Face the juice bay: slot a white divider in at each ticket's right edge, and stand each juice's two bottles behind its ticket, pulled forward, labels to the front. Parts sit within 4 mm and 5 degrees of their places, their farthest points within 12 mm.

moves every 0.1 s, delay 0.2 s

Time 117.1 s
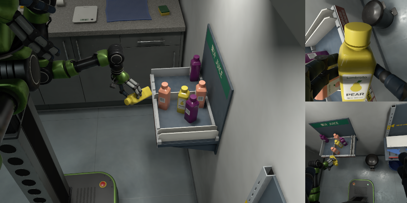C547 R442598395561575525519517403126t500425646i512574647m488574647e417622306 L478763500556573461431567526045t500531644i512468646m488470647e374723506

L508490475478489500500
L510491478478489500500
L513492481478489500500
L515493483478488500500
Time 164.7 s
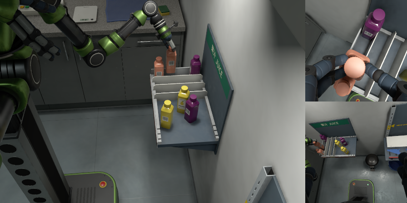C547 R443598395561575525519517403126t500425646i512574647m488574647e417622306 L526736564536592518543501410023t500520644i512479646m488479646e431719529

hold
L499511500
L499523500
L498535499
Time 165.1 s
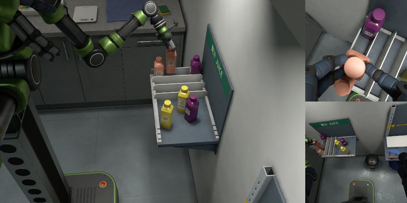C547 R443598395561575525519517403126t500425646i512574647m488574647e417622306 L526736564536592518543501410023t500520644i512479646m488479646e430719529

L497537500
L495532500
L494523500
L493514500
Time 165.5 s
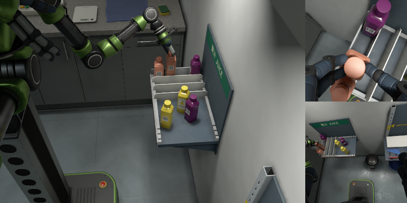C547 R443598395561575525519517403126t500425646i512574647m488574647e417622306 L526749564535592518543501410023t500520644i512479646m488479646e427720527

L493509500
L494504500
hold
L498499500
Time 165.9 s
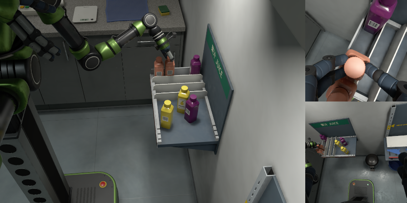C547 R442598395561575525519517403126t500425646i512574647m488574647e417622306 L524753564535592518543501410023t500520644i512479646m488479646e425721526

hold
hold
hold
Lt500503500i500492500m500492500
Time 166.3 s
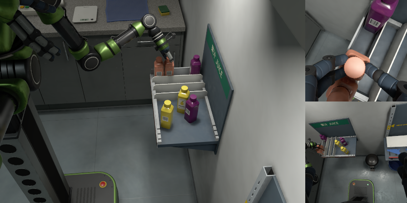C547 R443598395561575525519517403126t500425646i512574647m488574647e417622306 L524753564535592518543501410023t500520644i512479646m488479646e425721525

Lt500511500
Li500493499m500493499
L499500500t500511500i500492500m500492500
Lt500504500i500497500m500497500
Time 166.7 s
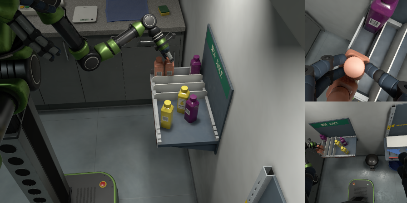C547 R442598395561575525519517403126t500425646i512574647m488574647e417622306 L524753564536592518543501410034t500525644i512474646m488474646e425721525

Lt500501501m500499501
Lt500499501i500501501
hold
hold
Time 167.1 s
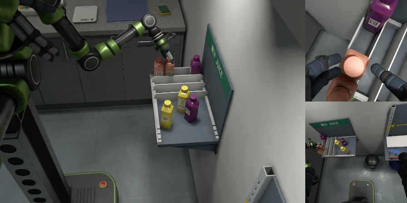C547 R443598395561575525519517403126t500425646i512574647m488574647e417622306 L524753564536592518543501410045t500531645i512470646m488470646e425721525

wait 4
L499501501
hold
hold
hold
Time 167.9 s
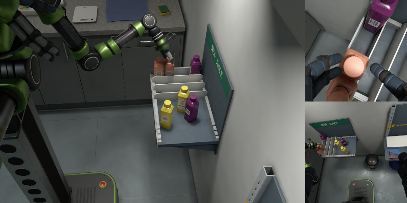C547 R443598395561575525519517403126t500425646i512574647m488574647e417622306 L524753564535592518543501410044t500531645i512470647m488470646e425721525

L498486500
L500474500500502500500
L507468502502508500500
L517472504503514500500
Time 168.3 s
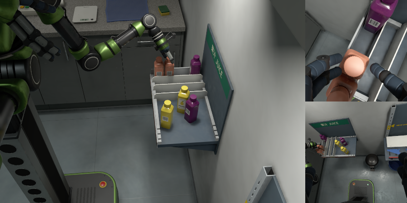C547 R442598395561575525519517403126t500425646i512574647m488574647e417622306 L524750564536592518542501409044t500531645i512470647m488470646e425721526

L531479506503519500500
L544485507503521500500
L554491508501521500500
L558497507500520500500
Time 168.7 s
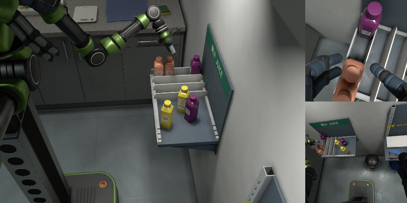C547 R442598395561575525519517403126t500425646i512574647m488574647e417622306 L533742565539591514525505403044t500531645i512470647m488470646e436716532

L558503506498520499500
L554508504497520499500
L541511502496518499500
L526512501496515499500
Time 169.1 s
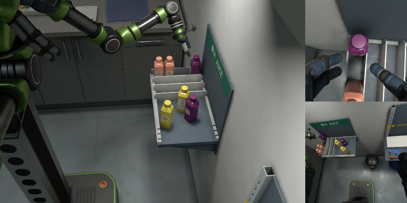C547 R443598395561575525519517403126t500425646i512574647m488574647e417622306 L555744567541591502499503400044t500531645i512470647m488470646e454702540

L512509500
L504504500499505499500
hold
hold
